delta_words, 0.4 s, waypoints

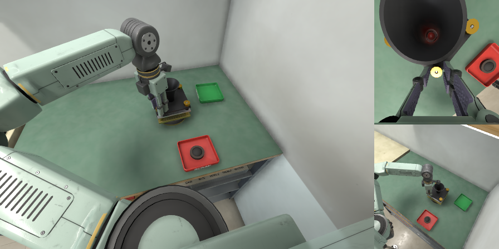R -106 400 396, 2 100 5, 80 1 -60, 31. Base. Head -15 52. Camera 519, 0 79 62, 100 0 0

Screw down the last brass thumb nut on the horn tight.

R right 0 tipnear 1 ccw 52 tipright 2 B500500500
